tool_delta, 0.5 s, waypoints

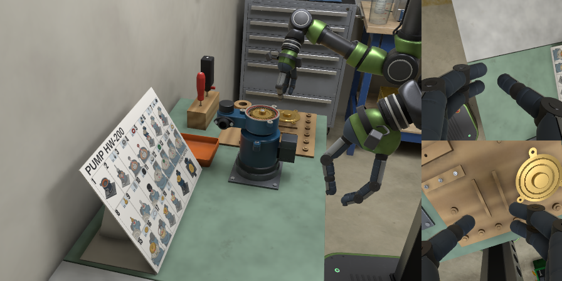R 262 596 1303, 0 100 -1, 52 1 86, 39, tips 0 -28 145, 12 28 147, -12 29 147. L 234 446 570, -36 91 -23, -83 -20 51, 13, tips 0 15 145, 12 -14 147, -12 -15 147. Base. Camera 740, 1 52 85, 100 -2 0

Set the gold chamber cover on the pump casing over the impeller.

R514601561499500506497t500500500i500499501m500498500 L500500500500500500499t500499499i500500500m500500500 B500500500
